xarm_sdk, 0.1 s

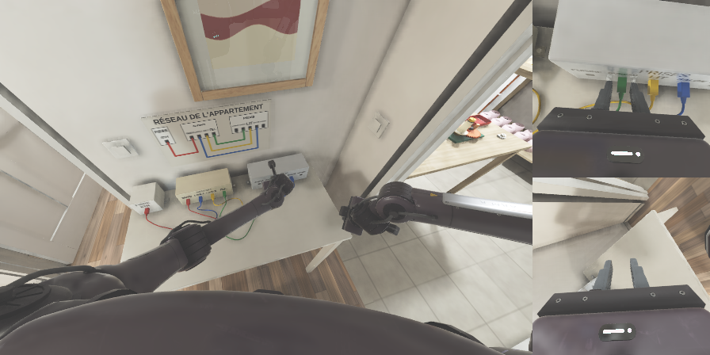R 447 -264 145, 49 -12 -86, -83 25 -50, 30. L 626 24 46, 56 21 -80, 35 -94 0, 30. Base. Head 5 52. Camera 130 4 739, 61 5 -79, 9 -100 0
right.set_servo_cartesian([447.3, -264.4, 145.0, -149.9, 1.2, -106.2])
right.set_gripper_position(230)
left.set_servo_cartesian([626.5, 23.6, 45.9, 179.9, -36.9, 20.5])
left.set_gripper_position(230)
base.move(0.0, 0.0, 0.0)
head.move(5.0, 52.0)

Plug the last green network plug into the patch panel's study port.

right.set_servo_cartesian([447.9, -264.3, 144.6, -149.9, 1.2, -106.2])
left.set_servo_cartesian([626.6, 22.6, 46.6, 180.0, -36.9, 20.6])
left.set_gripper_position(234)
head.move(4.9, 52.0)
